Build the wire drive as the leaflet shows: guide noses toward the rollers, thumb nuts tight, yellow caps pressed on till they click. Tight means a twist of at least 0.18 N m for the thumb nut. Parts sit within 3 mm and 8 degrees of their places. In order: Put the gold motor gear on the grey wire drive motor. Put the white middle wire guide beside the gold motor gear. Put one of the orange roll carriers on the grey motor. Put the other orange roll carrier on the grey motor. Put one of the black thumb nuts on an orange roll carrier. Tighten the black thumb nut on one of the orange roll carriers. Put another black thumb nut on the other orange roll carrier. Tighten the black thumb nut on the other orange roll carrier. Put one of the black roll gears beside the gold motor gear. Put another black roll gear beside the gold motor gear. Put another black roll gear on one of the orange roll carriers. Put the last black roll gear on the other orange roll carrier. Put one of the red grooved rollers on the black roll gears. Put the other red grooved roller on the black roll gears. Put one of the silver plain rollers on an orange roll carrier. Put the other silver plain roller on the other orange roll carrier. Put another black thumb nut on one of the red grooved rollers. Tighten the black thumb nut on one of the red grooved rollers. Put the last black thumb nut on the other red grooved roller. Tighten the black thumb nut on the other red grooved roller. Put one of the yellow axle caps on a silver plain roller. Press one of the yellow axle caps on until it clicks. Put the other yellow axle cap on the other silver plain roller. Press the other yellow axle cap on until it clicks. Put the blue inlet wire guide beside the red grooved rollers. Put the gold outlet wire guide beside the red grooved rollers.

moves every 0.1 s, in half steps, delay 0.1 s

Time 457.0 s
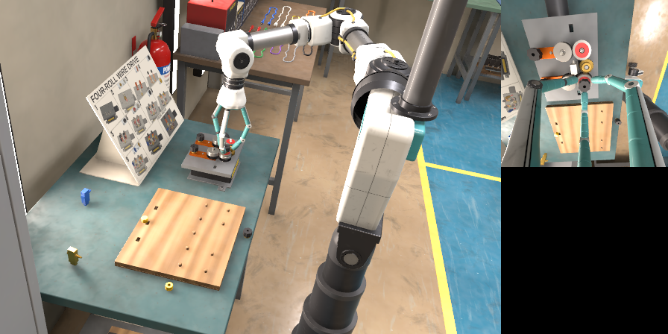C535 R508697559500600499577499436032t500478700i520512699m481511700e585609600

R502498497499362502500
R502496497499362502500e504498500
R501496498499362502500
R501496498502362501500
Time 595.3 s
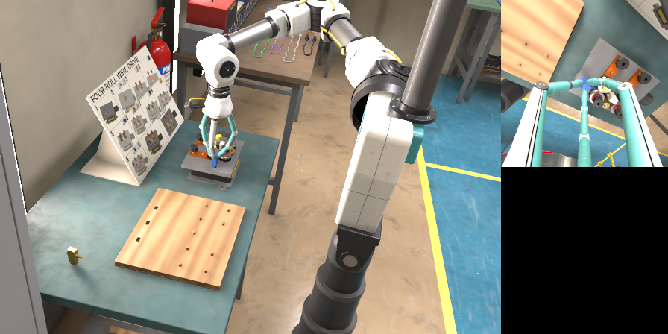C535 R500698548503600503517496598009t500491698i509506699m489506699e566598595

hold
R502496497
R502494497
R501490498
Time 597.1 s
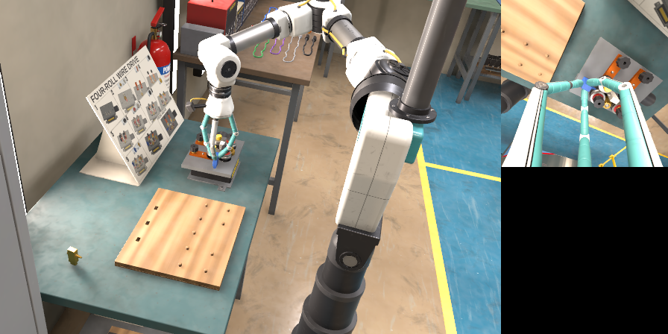C535 R500699547502600502518498598009t500491698i510506699m489506699e567599596

R501510498
R501508498
hold
hold
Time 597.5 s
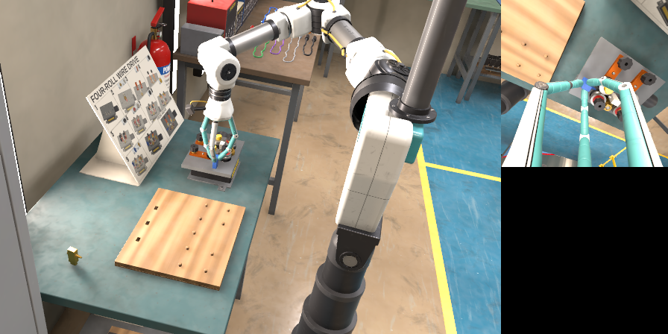C535 R500701547502600502518498598009t500491698i510506699m489506699e567600596

hold
Rt500502499i491497497m509497497
Rt500499500i500500501m500500501
Ri501500500m499500500
Rt500499500i501501500m499501500
Rt500498500i501501499m499501499
Rt500497500i502502500m498502500
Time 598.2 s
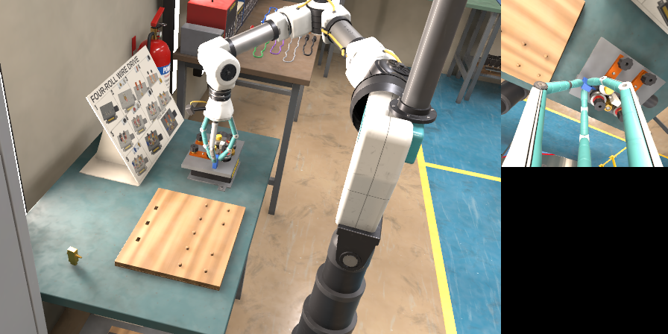C535 R500701547502600502518498598013t500489698i512507699m487507699e567600596

Rt500492501i506504500m495503500
Rt500493501
Rt500495501
Rt500498500
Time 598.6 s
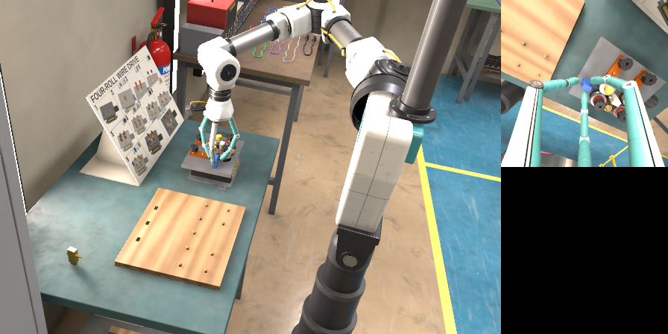C535 R500701547502600502518498598027t500481699i517510699m482510699e567600596

Rt500498500
hold
R499488494
R495470490
R481452474499496502500
R462442452499494502500
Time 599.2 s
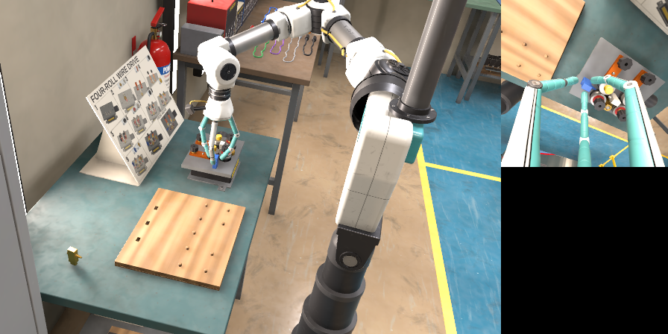C535 R500699547502600502518498598029t500479699i518511699m482510699e567600596

R441444429500490500500e427470469
R426454409500490500500e400466452
R416468398500488500500
R413478391499488502500
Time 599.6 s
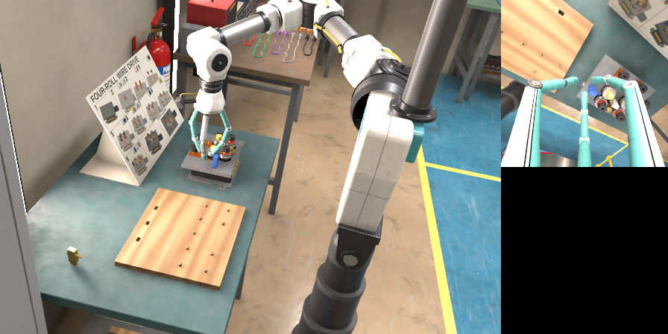C535 R492691538502600501514498599029t500479699i518511699m482510699e556595591

R413486391499488502500
R413492391499488502500
R413500391499488502500e399504420
R410504392499488502500e406508417
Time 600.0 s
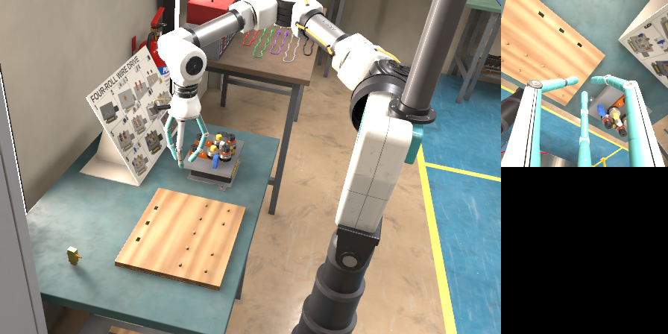C535 R477688521502600501507499600029t500479699i518511699m482510699e537593579

R412508393499488502500e408510410
R412510393499488502500
R413514391499488502500
R413516391498488503500
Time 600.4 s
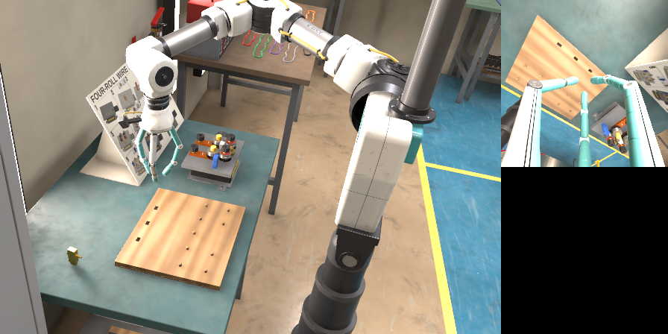C535 R462690504502600501500499600029t500479699i518511699m482510699e521594564

R415520392498488503500
R414522394500488504500
R414526394500488504500
R414530394501488503500
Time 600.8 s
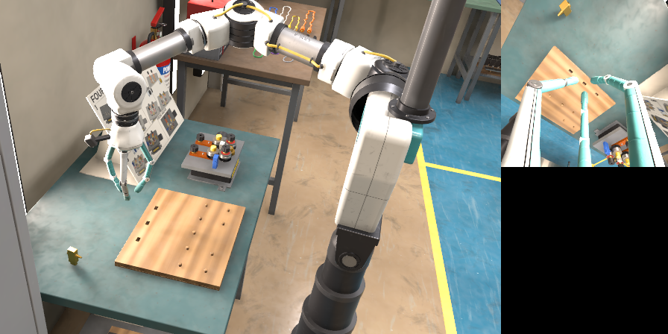C535 R447693486502600500493500600029t500479699i518511699m482510699e509599546

R415534395499488502500
R419540397499488502500
R425544406498488503500
R433548416500490504500
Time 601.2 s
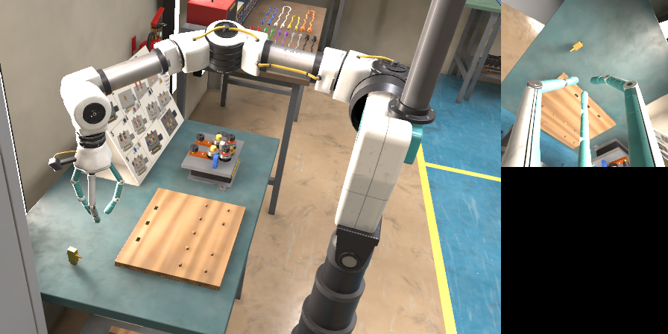C535 R431700468502600500486500599029t500479699i518511699m482510699e499610518

R447548435500492504500
R464546456
R480536475
hold
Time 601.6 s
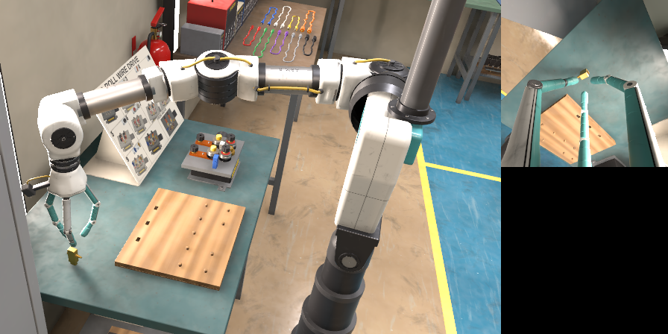C535 R423707458501600499482501598029t500479699i518511699m482510699e498618504

R498508496
hold
hold
hold
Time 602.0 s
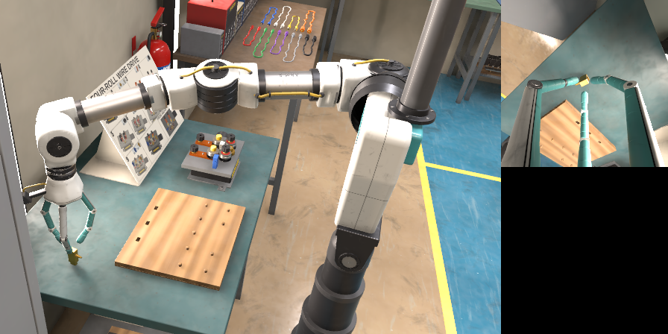C535 R422710456500600499481501598029t500479699i518511699m482510699e498620500

hold
hold
hold
R504498500
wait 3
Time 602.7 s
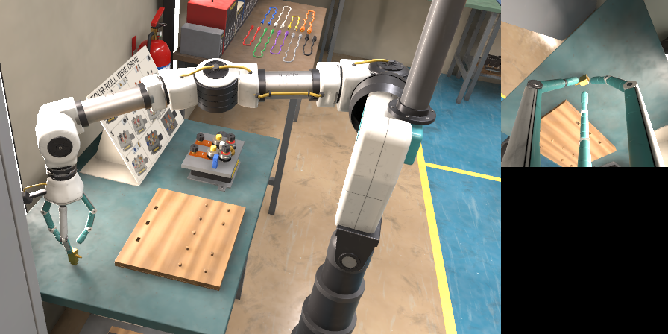C535 R422710457500600499482501598029t500479699i518511699m482510699e498620501

hold
R504504498502502501500
R504512498502504501500
R506520499
R504524498
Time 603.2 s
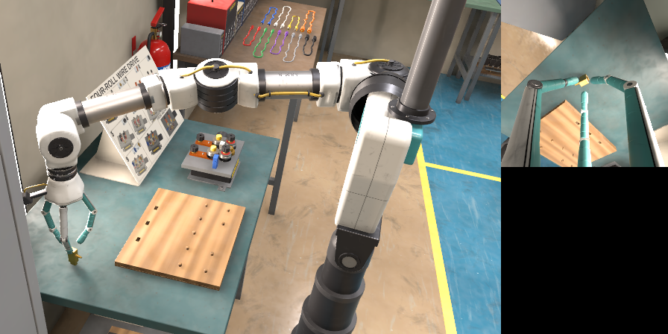C535 R422711457500600500483500599029t500479699i518511699m482510699e498621501

R504520498500502500500
R504516498
hold
hold
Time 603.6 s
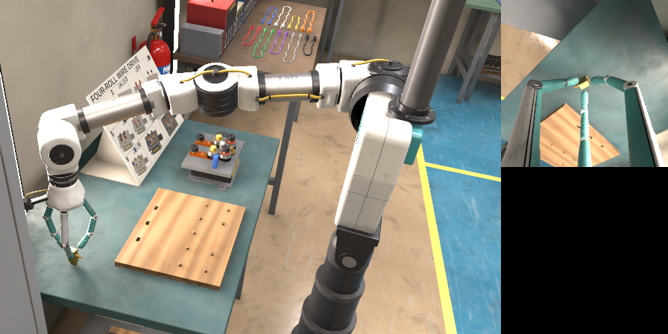C535 R422714457500600500484500599029t500479699i518511699m482510699e499622500

hold
hold
Rt500504500i496497500m503498500
hold
Rt500504500i496498500m503498500
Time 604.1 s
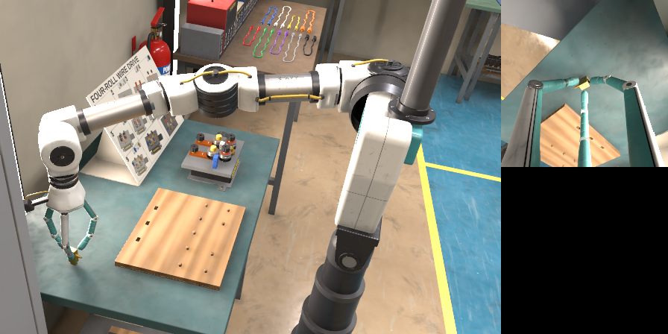C535 R422715457500600500484500599024t500482699i516509699m483509699e499623500

Rt500504500i496498500m503498500
Rt500504500i496498500m503498500
Rt500504500i496497500m503498500
Rt500504500i496497500m503498500
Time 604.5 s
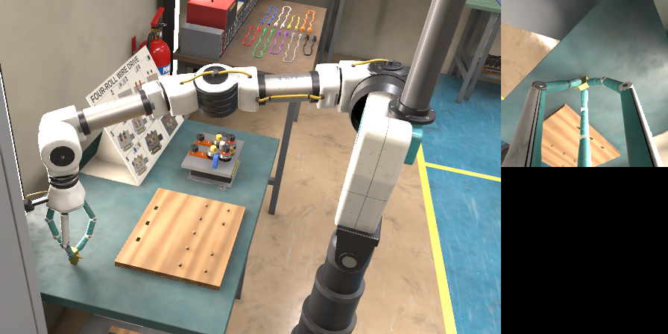C535 R422715457500600500484500599015t500486699i511507699m487507699e499623500

Rt500501500i499499500m501500500
Rt500504498i493496497m506497498
Rt500509496i488493494m512493495
Rt500511496i485492494m515491494
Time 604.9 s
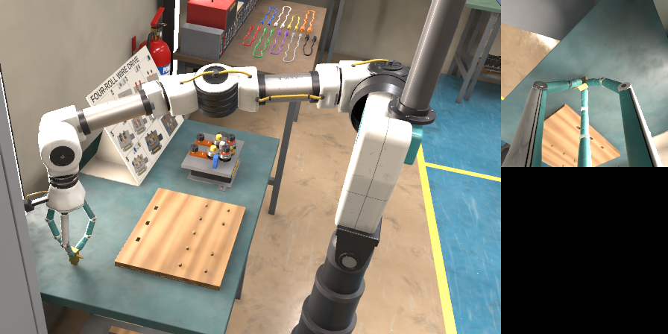C535 R422715457500600500484500599010t500488698i508505698m489507699e499623500

Ri488493495m514490494
hold
Ri491494496
Rm513489494
Rm512489494
hold
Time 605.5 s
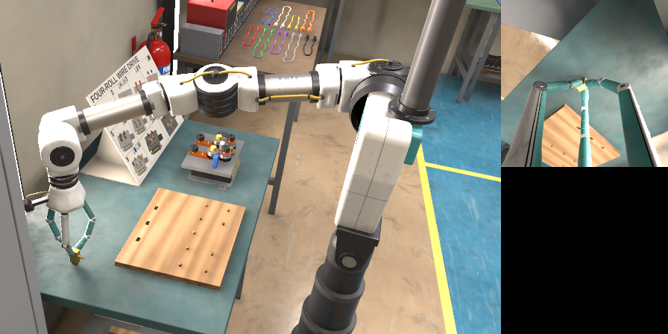C535 R422715457500600500484500599008t500489698i506504698m490507699e499623500

Rt500509497i493496497m510490495
R503494499t500507498i495498498m507491496
R507480504
R512462515m507490496
R527442536500508500500i496497499m508491496
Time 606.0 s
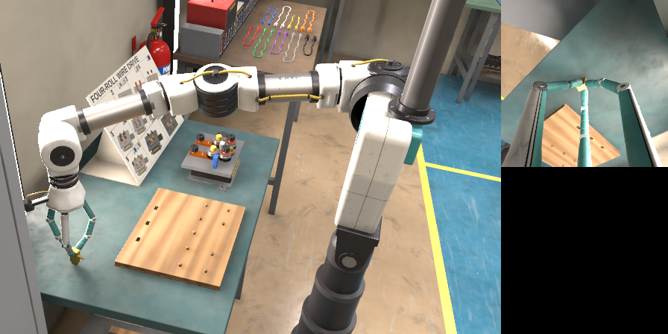C535 R423714457500600500484500599009t500488699i506504698m489506699e498621503

R540430559500516500500
R555426581498526499500t500509497i495496498m510490495e511426631
R564426596498530499500t500510497i493495497m512489495
R571430603498532496500t500511496i492495496m513488494
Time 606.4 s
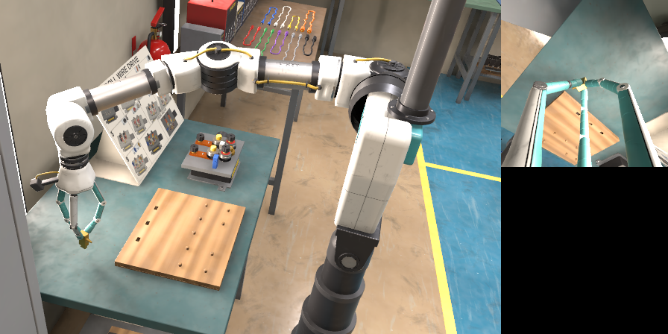C535 R427705465499600500491500600009t500488699i506504698m488506699e499613517

R574434607498534496500
R574440607498534496500
R574442607499534497500i493495497
R575446608499534497500
